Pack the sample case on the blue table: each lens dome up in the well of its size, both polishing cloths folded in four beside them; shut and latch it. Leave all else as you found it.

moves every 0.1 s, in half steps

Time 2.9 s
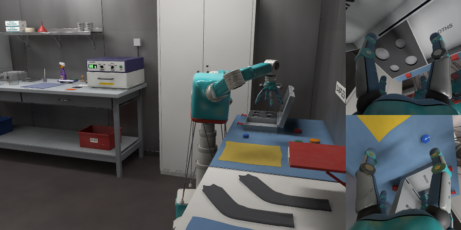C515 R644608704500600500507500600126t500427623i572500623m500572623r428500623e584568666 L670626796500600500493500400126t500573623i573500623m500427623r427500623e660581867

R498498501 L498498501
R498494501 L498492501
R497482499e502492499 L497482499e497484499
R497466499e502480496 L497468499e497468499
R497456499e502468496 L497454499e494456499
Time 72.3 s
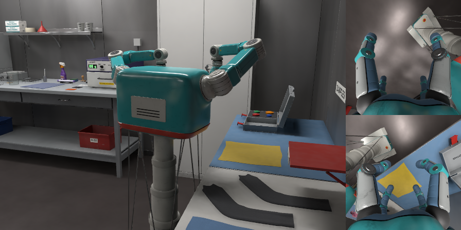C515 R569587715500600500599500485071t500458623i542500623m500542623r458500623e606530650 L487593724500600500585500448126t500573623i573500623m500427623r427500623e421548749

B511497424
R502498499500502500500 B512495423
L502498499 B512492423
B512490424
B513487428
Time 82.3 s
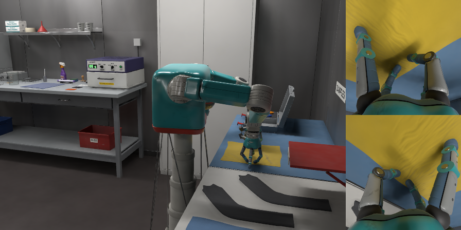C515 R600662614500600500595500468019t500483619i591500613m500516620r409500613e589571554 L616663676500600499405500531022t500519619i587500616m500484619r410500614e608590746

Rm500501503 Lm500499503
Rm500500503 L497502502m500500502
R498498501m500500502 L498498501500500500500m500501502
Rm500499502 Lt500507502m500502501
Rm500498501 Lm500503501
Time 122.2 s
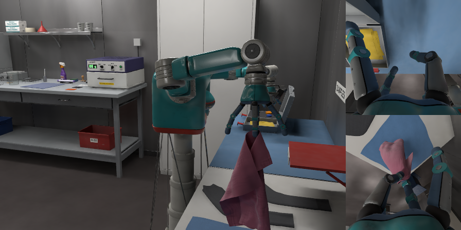C515 R560571456498597474468475409000t500493625i575500622m500504627r425500622e502540507 L646618715500600500545500410040t500527623i595500610m500473623r404500608e598572769

R514414543502498499500
R518424557503498498500
R523438576504500495500
R528458589506500494500
R528478597507498493500
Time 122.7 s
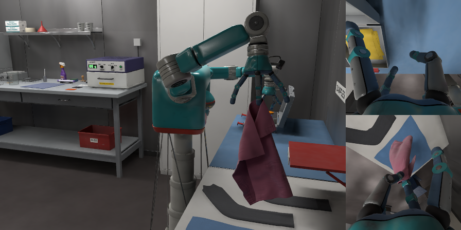C515 R567555476502597477468479408000t500493625i575500622m500504627r425500622e505538507 L646618715500600500545500410040t500527623i595500610m500473623r404500608e598572769

R529490598508498490500
R530496600508500490500
R531498602509500492500
R531498602509498492500
R530498600508498490500
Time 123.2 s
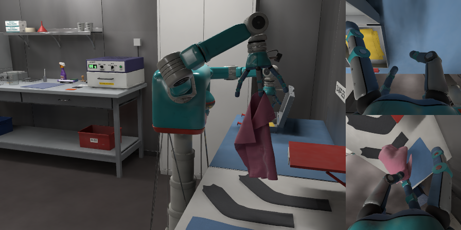C515 R576555503511598484468488406000t500493625i575500622m500504627r425500622e506537507 L646618715500600500545500410040t500527623i595500610m500473623r404500608e598572769

R530498600508500490500
R529498603508500490500e522484505
R531498602509498492500
R533496608511498491500
R530498604509500492500
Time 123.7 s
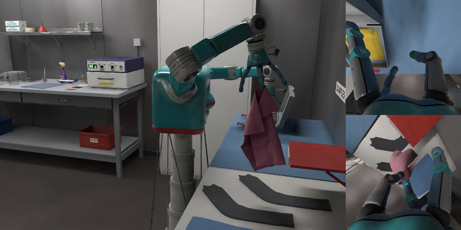C515 R585555531520598491468498405000t500493625i575500622m500504627r425500622e513533508 L646618715500600500545500410040t500527623i595500610m500473623r404500608e598572769

R529500598507500493500
R529500596507498496500
R530500593506498498500
R528500589507500500500e556472520
R526500583507500500500
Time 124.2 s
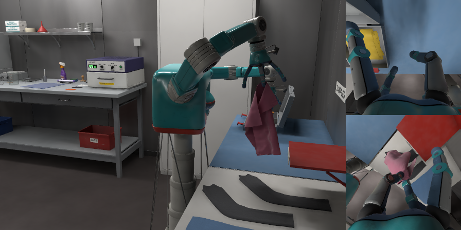C515 R593556557522598497468504405000t500494625i575500622m500504627r425500622e528527512 L646618715500600500545500410040t500527623i595500610m500473623r404500608e598572769

R526500583506500501500
R526500583504500502500
R526500583505498504500
R526500583505498504500e559476543
R528502582505500504500
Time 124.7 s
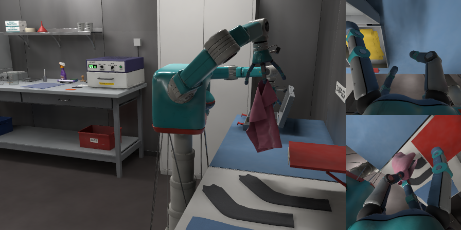C515 R601557580519598501469507405000t500494625i575500622m500504627r425500622e546520522 L646618715500600500545500410040t500527623i595500610m500473623r404500608e598572769

R526500583505500504500
R526502583506500506500
R528502582506500506500
R528502582505500504500
R526500583505500504500e548490562
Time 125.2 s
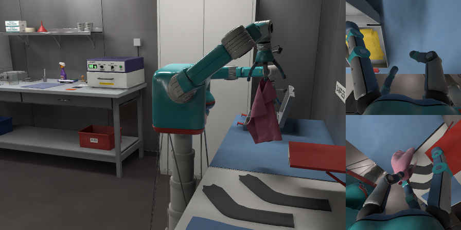C515 R608558601514599505469510406000t500494625i575500622m500504627r425500622e562517538 L646618715500600500545500410040t500527623i595500610m500473623r404500608e598572769

R526500586505500504500e544490567
R526502583505498504500e542496568
R526502583505498504500
R526500583505500504500
R527500585507500503500
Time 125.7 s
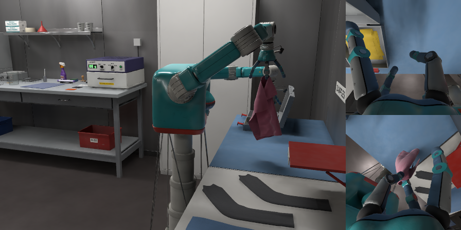C515 R616559626509599510469513406000t500494625i575500622m500504627r425500622e574516557 L646618715500600500545500410040t500527623i595500610m500473623r404500608e598572769

R526500583507500503500
R526502583505500504500
R526502583505500504500
R526502583505500504500
R526500583505498504500
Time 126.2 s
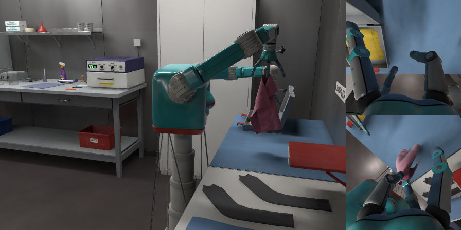C515 R624560649505599515468515406000t500494625i575500622m500504627r425500622e581520580 L646618715500600500545500410040t500527623i595500610m500473623r404500608e598572769

R526500579505498504500
R520500563504500502500
R510498534
R502496511
hold
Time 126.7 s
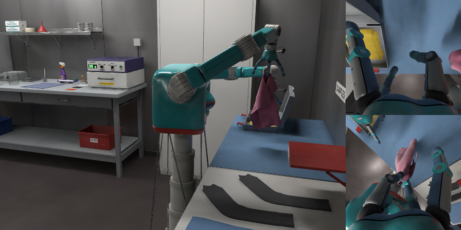C515 R628560660503599517468517407000t500494625i575500622m500504627r425500622e582524597 L646618715500600500545500410040t500527623i595500610m500473623r404500608e598572769

R498498501
R498498501
hold
hold
hold
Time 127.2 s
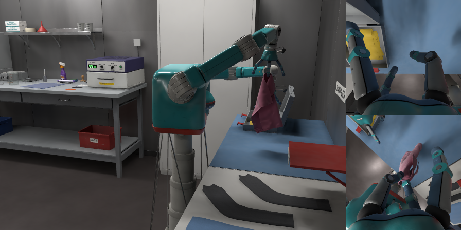C515 R628560660503599517468517407000t500494625i575500622m500504627r425500622e582524597 L646618715500600500545500410040t500527623i595500610m500473623r404500608e598572769

hold
hold
hold
R497544499 Lt500499500m500501500
R497588499
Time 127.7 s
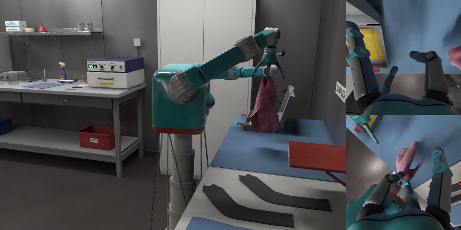C515 R627567661503599517468517407000t500494625i575500622m500504627r425500622e583525595 L646618715500600500545500410039t500526623i595500610m500474623r404500608e598572769

R495600489e522530461
R492586477498500501500e516522458
R483564463
R479544449496500501500 L495498496
R479534442 L487502473
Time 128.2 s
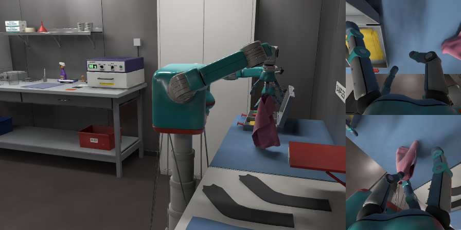C515 R624587651502599515468515406000t500494625i575500622m500504627r425500622e587531582 L646618714500600500545500411038t500526623i595500610m500474623r404500608e598572769

R479534442496500501500 L478508448
R479534442496500501500 L474510435
R479534442496500501500 L474510435
R479534442497500502500 L473512437
R477534443495500503500 L473512437
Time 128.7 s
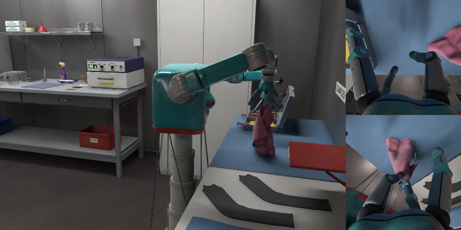C515 R619596637502599512468511406000t500494625i575500622m500504627r425500622e586532567 L640621698500600500545500410038t500526623i595500610m500474623r404500608e603576761

R479536442494500502500 L474510435
R479536442496500501500 L473510437
R479534442496500501500 L473512437
R479534442496500501500 L473512437
R480534444496500501500e485504459 L474510438
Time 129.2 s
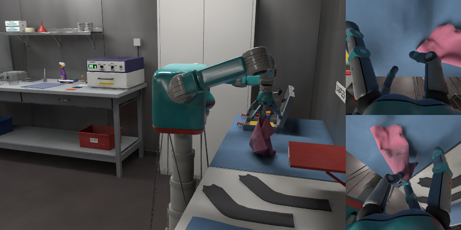C515 R614607619501600507468507405000t500494625i575500622m500504627r425500622e584535554 L632625679500600500544500410038t500526623i595500610m500474623r404500608e609581749

R479536442496500501500 L475510437
R477534443496500501500 L474512435
R477534443496500501500 L473512437
R479536442494500502500 L473510437
R479536442494500502500 L473510437
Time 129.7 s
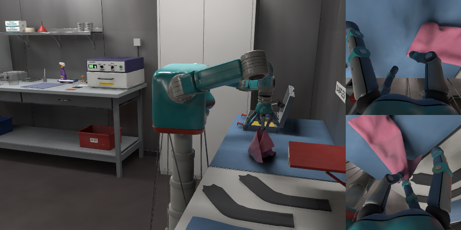C515 R608618603500600502468502405000t500494625i575500622m500504627r425500622e579538543 L625629662500600500544500410038t500526623i595500610m500474623r404500608e614584735

R479536442496500501500 L473510437
R480532448496500501500 L473512437
R486518468 L475510440
L476510446
L485504467
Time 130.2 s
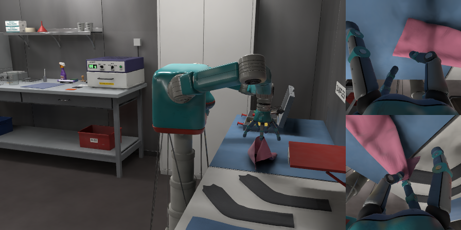C515 R605624594500600500468500405000t500494625i575500622m500504627r425500622e575541536 L619632647500600500544500410038t500526623i595500610m500474623r404500608e615587719

L493500486
hold
hold
hold
hold
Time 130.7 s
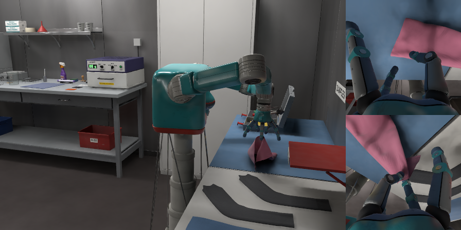C515 R605624594499600500468500405000t500494625i575500622m500504627r425500622e576541536 L619633645500600500544500410038t500526623i595500610m500474623r404500608e615587717

hold
hold
L488530518500474500500t500498500m500502500
L478564536499446498500t500496499i500500499m500506498
R498498501 L474576544499436498500t500497500i501500499m500503500
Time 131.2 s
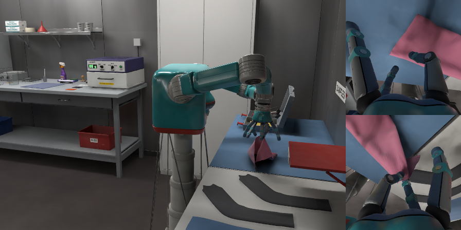C515 R605624594499600500468500405000t500494625i575500622m500504627r425500622e576541536 L616642650500600500566499425033t500523623i594500610m500477622r404500608e613592721

L474572541500440500500t500496499m500506498
L478562531500454500500t500492497i499500500m500511496r503500502
L485552522500468500500t500498500i502500498m500502500r501500500
L493540512500482500500t500495498i501500499m500507497r502500501
L496532505t500504502i503500497m500494503r498500498
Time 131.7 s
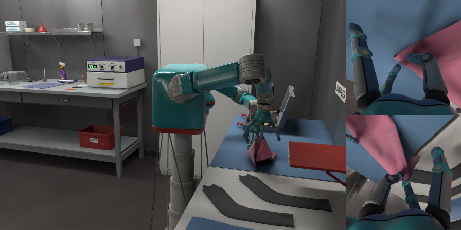C515 R605624594499600500468500405000t500494625i575500622m500504627r425500622e576541536 L612657656500600500587500450020t500517621i592500612m500484620r406500610e607603729

L497530499r498500499
L499528498t500500502i504500496m500498503
L500514500t500497501i504500496m500503501
L502502499t500495500
L502500499t500495500m500505500
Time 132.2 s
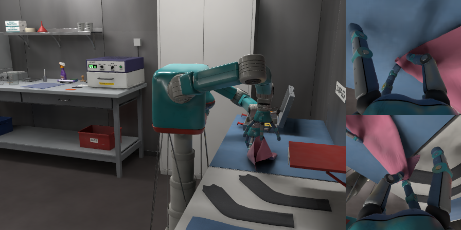C515 R605624594500600500468500405000t500494625i575500622m500504627r425500622e576541536 L612662655500600499586499450022t500518623i592500612m500483623r404500608e606605728

L502500499t500495500m500505500
L500500500t500495500m500505500
L500500500t500495500m500506500
L500500500t500499500m500506500
L502500499m500506499
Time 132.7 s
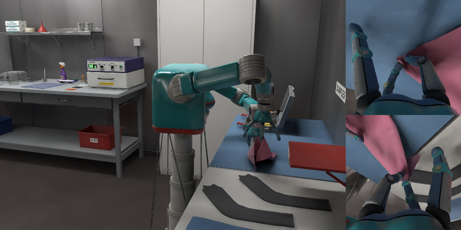C515 R605624594500600500468500405000t500494625i575500622m500504627r425500622e576541536 L613661655500600499586499450010t500513624i592500612m500489624r404500609e606605728

Lm500507499
L502500499m500507499
L503500498m500507499
L505502497m500509501
L508502497m500510500
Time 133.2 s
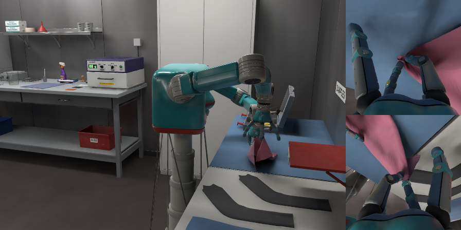C515 R605624594500600500468500405000t500494625i575500622m500504627r425500622e576541536 L614661655500600500586500450008t500514624i592500612m500492626r404500609e607605727

L508502497t500498499m500510498
L505502497t500492497i503500497m500514491r501500501
L503494498t500487494i501500500m500522485r503500503e498504497
L500478500t500485492i498500502m500523482r506500505
L498466501i496500503m500519486r507500505
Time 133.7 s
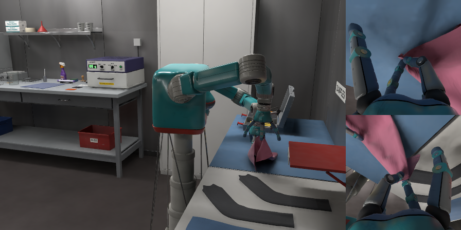C515 R605624594499600500468500405000t500494625i575500622m500504627r425500622e576541536 L615658654500600500586500450000t500509622i592500613m500501623r407500612e607605727

L500462500i495500504r506500505
L499466498i495500504m500518487r505500504
L497476499i495500503r506500504
L498488501i497500502r505500503
L498494501m500517486r502500502
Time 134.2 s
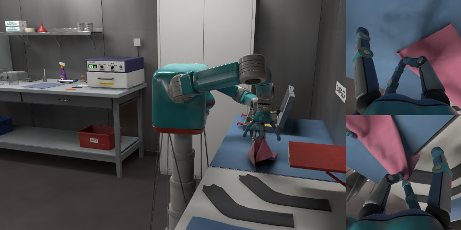C515 R605624594500600500468500405000t500494625i575500622m500504627r425500622e576541536 L615653654500600500586500450000t500508622i585500617m500501623r416500618e608602727

Li497500502r503500502
Lt500492495i495500503m500513489r506500503
Lt500500499i495500503m500502497r506500503
L500498500500504500500t500501500i499500501m500501498r501500501
L504500495500524500500t500506501i504500497m500494500r494500497
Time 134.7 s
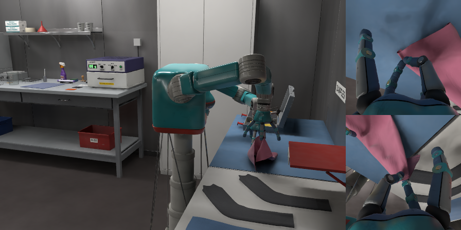C515 R605624594499600500468500405000t500494625i575500622m500504627r425500622e576541536 L615652654500600500586500449000t500509621i581500620m500499622r421500621e609601727

L508502487500544500500t500513502i507500495m500482502r489500493
L512504485500554500500t500517501i511500491m500475501r489500492
L510506486502554499500t500514501m500477501
L508514490500542500500r494500495
L506522494500530500500i507500494m500493500
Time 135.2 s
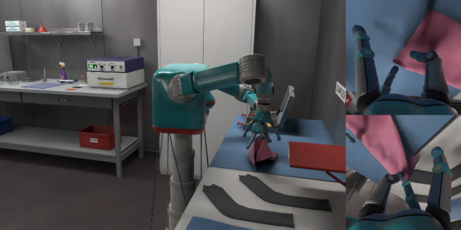C515 R605624594500600500468500405000t500494625i575500622m500504627r425500622e576541536 L618656651500600500554500416040t500527623i589500614m500474623r410500614e610598723

L502526496500516500500r496500497
L499526498t500499500m500501500
L498524501t500499500m500501500
L498520501i504500497r497500497
L498512501r497500497
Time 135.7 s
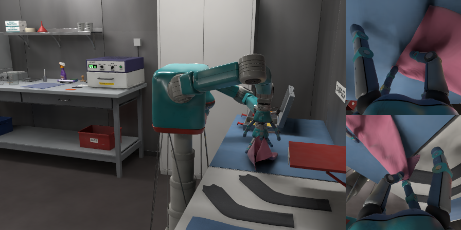C515 R605624594500600500468500405000t500494625i575500622m500504627r425500622e576541536 L618662650500600500550500413039t500526623i591500613m500474622r407500611e609601722

Lm500499501r497500497
Li503500497r498500498
Li503500497m500499501
Lt500496500m500502501r496500497
L498506501m500503501
L499506498t500495500
